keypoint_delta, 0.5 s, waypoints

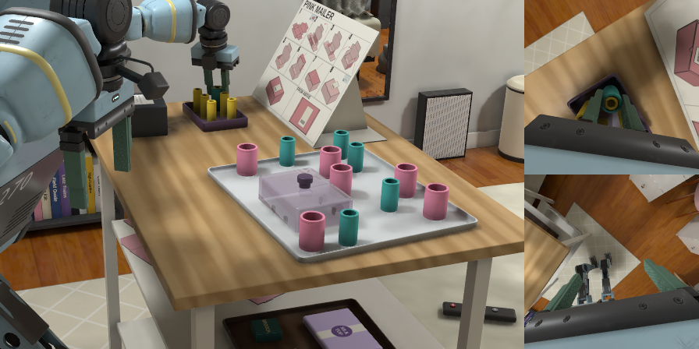R -189 410 959, 0 100 0, -28 0 -96, 110. L -100 639 2085, 7 98 16, 93 0 -37, 32. Base. Camera 698, 1 38 92, 100 -2 0

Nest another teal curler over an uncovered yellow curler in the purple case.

R500500500 L505470494515500492483501504 B500500500
